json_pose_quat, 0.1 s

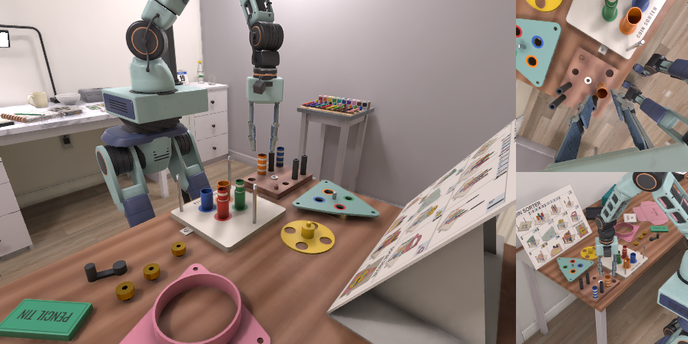R 397 114 898, 0 -1 -100, -71 -71 0, 43. Base. Camera 895 -495 1153, -59 70 -40, 76 65 2
{"arm": {"position": [0.397, 0.114, 0.898], "rotation": [0.003, 0.924, -0.383, 0.002], "gripper": 0.043}, "base": [0.000, 0.000, 0.000]}

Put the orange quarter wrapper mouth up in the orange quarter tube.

{"arm": {"position": [0.396, 0.112, 0.885], "rotation": [0.002, 0.924, -0.383, 0.002]}}
